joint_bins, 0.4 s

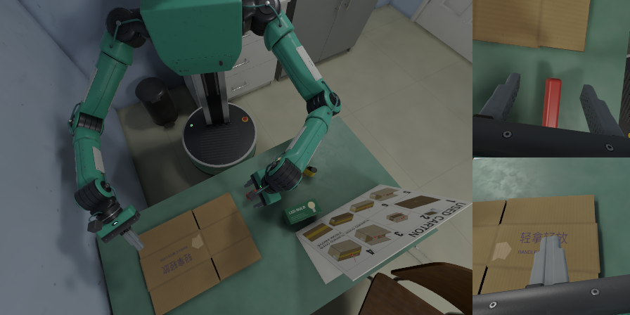R joints 49 38 -37 85 -120 53 -5, 798 -251 941, 69 43 -58, 52 -85 -2, 0. L joints 60 31 -53 84 -100 89 -29, 669 130 893, 0 -42 -91, -95 -28 13, 70. Torso joints 599. Base. Camera 860 71 1658, -41 2 -91, 11 99 -3

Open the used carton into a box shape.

142 107 122 62 123 111 108 1 151 91 94 66 89 134 122 162 128 128 128 128
